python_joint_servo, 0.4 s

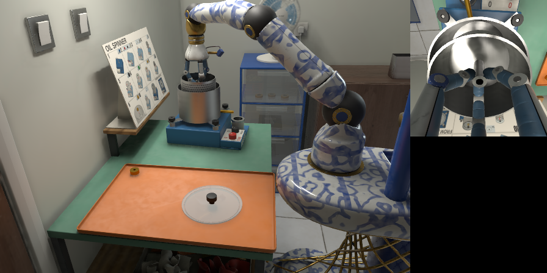R joints 15 44 -38 58 25 85 -104, 536 -309 230, 0 0 -100, 54 84 0, 14, tips 0 -14 146, 14 8 146, -12 7 145. Torso joints 451. Base. Camera 277 889 594, 18 -88 -44, -98 -18 -4
arm.servo_j([0.254, 0.761, -0.664, 1.017, 0.444, 1.488, -1.812])
arm.gripper.move(0.014)
arm.move_thumb(0.000, -0.014, 0.146)
arm.move_index(0.014, 0.008, 0.146)
arm.move_middle(-0.012, 0.007, 0.145)
torso.move(0.451)
base.move(0.000, 0.000, 0.000)

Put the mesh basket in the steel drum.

arm.servo_j([0.223, 0.785, -0.679, 1.133, 0.473, 1.369, -1.846])
arm.gripper.move(0.000)
arm.move_thumb(0.001, 0.003, 0.137)
arm.move_index(-0.009, -0.006, 0.130)
arm.move_middle(0.009, -0.002, 0.132)
